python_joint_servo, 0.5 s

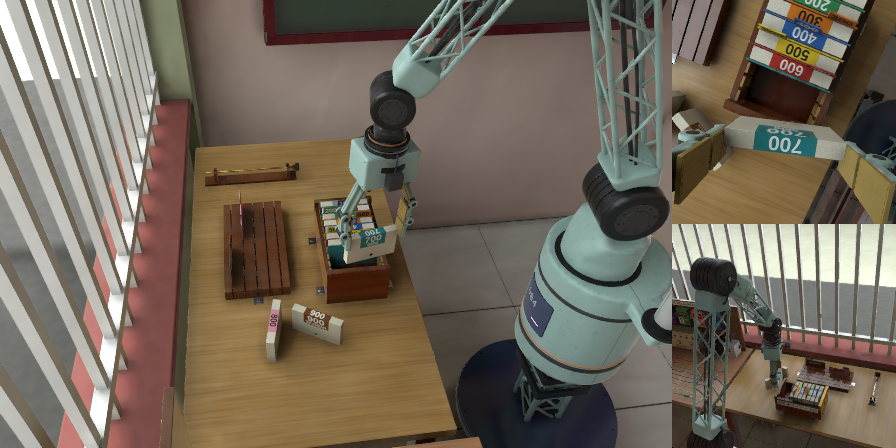R joints 7 17 131 4 31 66, 562 -53 219, 4 3 -100, -97 -24 -5, 120. Torso joints 91. Base. Camera 798 876 1156, -12 -71 -69, -99 14 2
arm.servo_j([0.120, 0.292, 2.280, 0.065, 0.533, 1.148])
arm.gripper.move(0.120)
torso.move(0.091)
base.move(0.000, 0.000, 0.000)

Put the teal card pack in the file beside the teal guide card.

arm.servo_j([0.182, 0.359, 2.258, 0.028, 0.459, 1.370])
arm.gripper.move(0.118)
